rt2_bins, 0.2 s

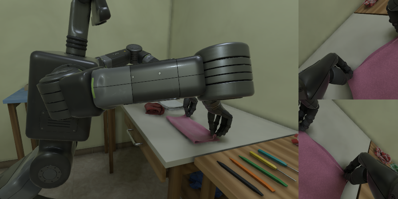R 590 -81 830, -3 -1 -100, 97 23 -3, 0, tips 15 39 125, 21 51 126, 5 53 126, -13 47 121, -28 49 110. L 583 129 831, -3 0 -100, -100 5 3, 0, tips 15 -42 124, 21 -48 125, 4 -53 126, -12 -47 121, -28 -49 109. Base. Camera 136 -632 1139, 27 93 -26, 96 -27 4

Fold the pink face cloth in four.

0 128 128 127 128 129 128 255 128 128 128 128 128 128 128 128 128 128 128 128 128 128 128 129 128 127 129 129 128 255 128 128 128 128 128 128 128 128 128 128 128 128 128 128 128 128 128 128
